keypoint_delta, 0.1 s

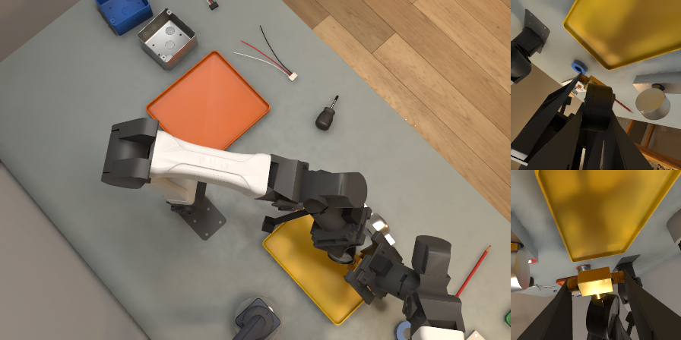R 204 1067 42, -61 68 40, -59 -6 -80, 59. L 161 1026 77, 57 65 -49, 33 37 87, 26. Camera 1970, 0 98 22, 100 0 0

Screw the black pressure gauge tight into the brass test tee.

R500500500495500491506501507 L500500499508485489493516512
